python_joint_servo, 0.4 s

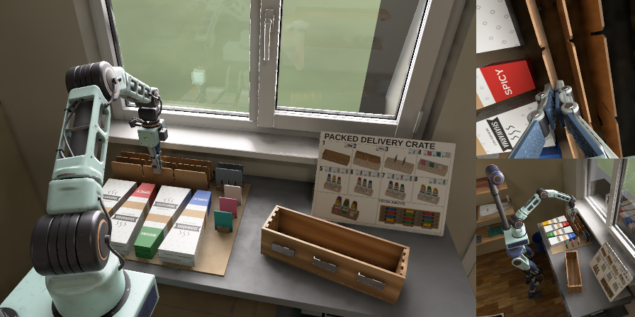R joints -19 56 -12 69 13 57 95, 640 136 104, 0 1 -100, 100 0 0, 2. Torso joints 382. Base. Camera -342 -384 846, 82 18 -55, 21 -98 -1
arm.servo_j([-0.336, 0.981, -0.217, 1.197, 0.226, 0.987, 1.658])
arm.gripper.move(0.002)
torso.move(0.382)
base.move(0.000, 0.000, 0.000)

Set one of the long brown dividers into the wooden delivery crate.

arm.servo_j([-0.313, 0.876, -0.235, 1.215, 0.211, 1.077, 1.635])
arm.gripper.move(0.000)
